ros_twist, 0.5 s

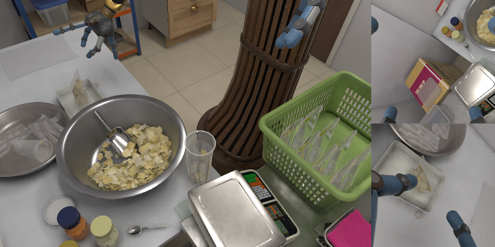R 751 -338 1068, 67 -9 -74, -13 -99 0, 71, tips 0 -45 179, 146 0 157, 0 45 179, -146 0 157. L 612 469 1567, 73 -14 -67, -25 -97 -7, 195, tips 0 110 179, 110 0 179, 0 -110 179, -110 0 179. Camera 1006 808 1838, -37 -53 -76, -82 57 0

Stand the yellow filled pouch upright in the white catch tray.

finished: true
